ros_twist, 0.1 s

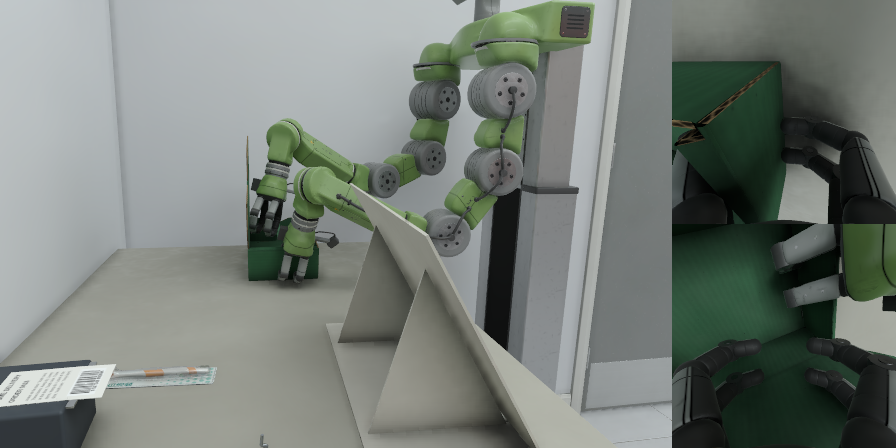R 587 19 95, 24 17 -95, 19 96 22, 44, tips 18 -30 131, 18 30 130, -18 30 130, -18 -30 130. L 530 85 6, 22 -33 -92, 6 95 -32, 6, tips 18 4 123, 18 -18 125, -18 -17 129, -18 5 126. Base. Camera 605 1213 364, -16 -97 -20, -99 16 1

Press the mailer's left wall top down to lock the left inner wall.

right_twist: {linear: {x: 0.013, y: 0.059, z: -0.008}, angular: {x: 0.00, y: 0.00, z: 0.00}}
right_gripper: {position: 0.044}
right_thumb: {thumb_x: 0.000, thumb_y: 0.000, thumb_z: 0.000}
right_index: {index_x: 0.000, index_y: 0.000, index_z: 0.000}
right_middle: {middle_x: 0.000, middle_y: 0.000, middle_z: 0.000}
right_ring: {ring_x: 0.000, ring_y: 0.000, ring_z: 0.000}
left_twist: {linear: {x: 0.000, y: 0.000, z: 0.000}, angular: {x: 0.00, y: 0.00, z: 0.00}}
left_gripper: {position: 0.000}
left_thumb: {thumb_x: 0.000, thumb_y: 0.000, thumb_z: 0.000}
left_index: {index_x: 0.000, index_y: 0.000, index_z: 0.000}
left_middle: {middle_x: 0.000, middle_y: 0.000, middle_z: 0.000}
left_ring: {ring_x: 0.000, ring_y: 0.000, ring_z: 0.000}
cmd_vel: {linear: {x: 0.000, y: 0.000}, angular: {z: 0.00}}
